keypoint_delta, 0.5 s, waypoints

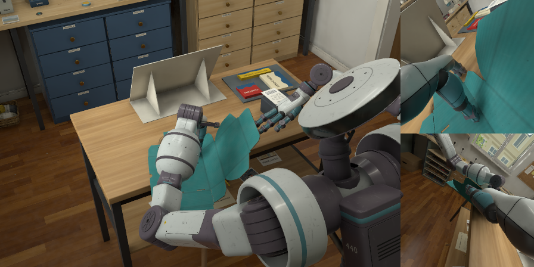R 288 1100 1397, -16 99 -7, -92 -17 -36, 32, tips 73 128 92, 37 174 124, 6 188 127. L -30 1223 1491, -1 100 2, -10 2 -99, 119, tips 21 14 151, 30 -130 154, 6 -131 155. Base. Camera 2101, -2 62 78, 100 2 0

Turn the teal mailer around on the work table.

R477478498502501501494499498t500500499i500503495m500502498 L498509501501499508499500489t501493502m499500500 B500500500
